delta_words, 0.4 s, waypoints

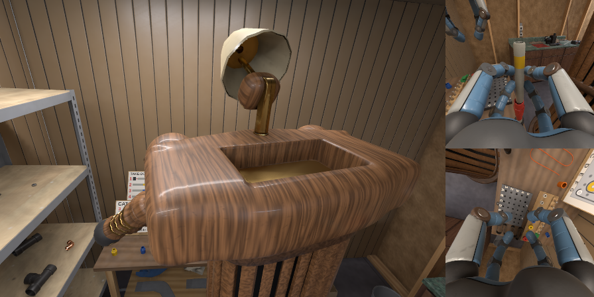R 247 730 1067, 0 100 0, 40 0 92, 50, tips 0 -35 179, 35 0 179, 0 35 179, -35 0 179. L 65 804 930, 98 3 -19, -12 -71 -70, 31, tips 0 25 179, 26 0 179, 0 -26 178, -25 0 178. Base. Camera 1127, 2 39 92, 100 -5 0

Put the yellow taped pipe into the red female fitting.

R right 0 close 1t500499500i500500500m500500500r500500500 L down 10 tipaway 0 close 15t500494497i492505497m496508496r507495497 B500500500
